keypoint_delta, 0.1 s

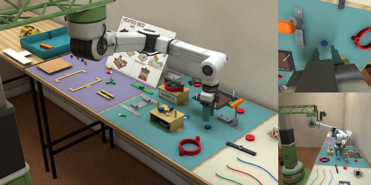R 267 870 1406, 0 100 0, -49 0 -87, 42. Base. Camera 934, -1 47 88, 100 3 0

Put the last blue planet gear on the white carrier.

R500503500503500500501501501 B500500500
